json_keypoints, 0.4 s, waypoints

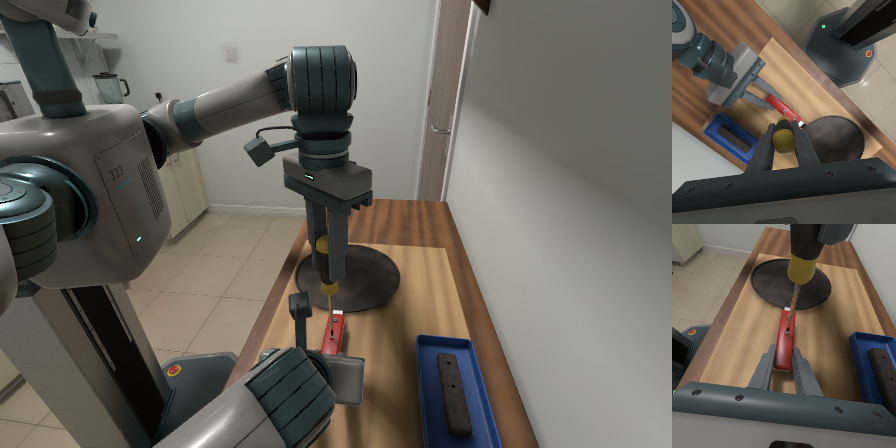R 473 -276 50, 19 68 -71, 96 -26 0, 30. L 483 -237 215, 0 0 -100, -58 82 0, 29. Base. Camera 455 -623 505, 9 87 -49, 99 -12 -2
{"right": {"points": [450.9, -357.3, 134.8, 449.4, -269.2, 49.6, 497.2, -282.3, 49.7]}, "left": {"points": [483.5, -237.2, 334.7, 469.4, -217.3, 214.7, 497.5, -257.1, 214.7]}, "base": [0.0, 0.0, 0.000]}

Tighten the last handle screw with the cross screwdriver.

{"right": {"points": [451.1, -357.5, 134.4, 454.5, -270.6, 49.4, 492.4, -281.0, 49.3]}, "left": {"points": [484.9, -237.7, 334.8, 474.8, -238.0, 214.8, 494.8, -237.0, 214.8]}, "base": [-0.1, -0.1, 0.000]}
